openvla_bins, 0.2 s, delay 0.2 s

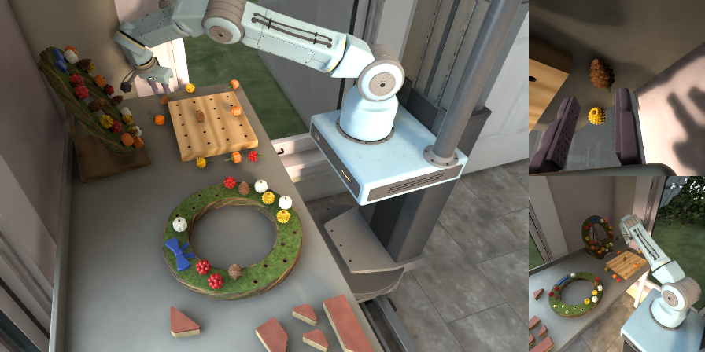R -349 -284 1252, 11 53 84, -92 -26 28, 37. Base. Camera 724, 0 -72 -69

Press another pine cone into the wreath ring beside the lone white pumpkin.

128 128 128 128 128 128 130 128 128 128
